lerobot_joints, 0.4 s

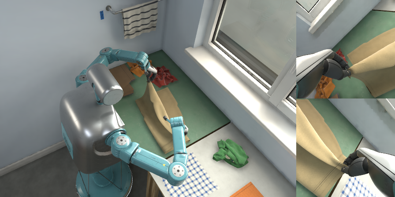R joints 94 63 -83 123 -111 82 -119, 460 -255 912, -27 0 -96, 96 0 -27, 1, tips 16 50 122, 22 67 124, 4 66 124. L joints 93 42 -66 109 69 -99 61, 517 179 994, -23 0 -97, -97 0 23, 0, tips 16 -44 124, 21 -58 124, 5 -57 124. Torso joints 236. Base. Camera -119 -772 2218, 35 52 -78, 85 -52 3
{"right_j1.pos": 93.8, "right_j2.pos": 63.1, "right_j3.pos": -82.9, "right_j4.pos": 123.3, "right_j5.pos": -110.5, "right_j6.pos": 81.8, "right_j7.pos": -119.1, "right_grip.pos": 1, "right_thumb_x.pos": 16.1, "right_thumb_y.pos": 50.4, "right_thumb_z.pos": 122.2, "right_index_x.pos": 21.5, "right_index_y.pos": 66.6, "right_index_z.pos": 124.4, "right_middle_x.pos": 3.9, "right_middle_y.pos": 65.8, "right_middle_z.pos": 124.0, "left_j1.pos": 93.4, "left_j2.pos": 41.9, "left_j3.pos": -65.9, "left_j4.pos": 109.2, "left_j5.pos": 69.2, "left_j6.pos": -99.1, "left_j7.pos": 60.9, "left_grip.pos": 0, "left_thumb_x.pos": 15.6, "left_thumb_y.pos": -43.9, "left_thumb_z.pos": 123.7, "left_index_x.pos": 21.3, "left_index_y.pos": -58.1, "left_index_z.pos": 124.4, "left_middle_x.pos": 4.9, "left_middle_y.pos": -56.6, "left_middle_z.pos": 124.4, "t1.pos": 236.3, "forward.pos": 0.0, "left.pos": 0.0, "turn_left.pos": 0.0}

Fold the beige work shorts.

{"right_j1.pos": 92.5, "right_j2.pos": 59.3, "right_j3.pos": -83.7, "right_j4.pos": 115.2, "right_j5.pos": -109.1, "right_j6.pos": 80.9, "right_j7.pos": -123.2, "right_grip.pos": 0, "right_thumb_x.pos": 18.6, "right_thumb_y.pos": 71.1, "right_thumb_z.pos": 111.1, "right_index_x.pos": 20.7, "right_index_y.pos": 52.2, "right_index_z.pos": 120.0, "right_middle_x.pos": 4.1, "right_middle_y.pos": 60.5, "right_middle_z.pos": 122.3, "left_j1.pos": 91.3, "left_j2.pos": 37.1, "left_j3.pos": -68.0, "left_j4.pos": 96.2, "left_j5.pos": 66.1, "left_j6.pos": -94.5, "left_j7.pos": 53.5, "left_grip.pos": 0, "left_thumb_x.pos": 18.3, "left_thumb_y.pos": -69.5, "left_thumb_z.pos": 110.3, "left_index_x.pos": 20.2, "left_index_y.pos": -43.2, "left_index_z.pos": 118.0, "left_middle_x.pos": 5.0, "left_middle_y.pos": -47.9, "left_middle_z.pos": 120.3, "t1.pos": 236.5, "forward.pos": 0.0, "left.pos": 0.0, "turn_left.pos": 0.0}
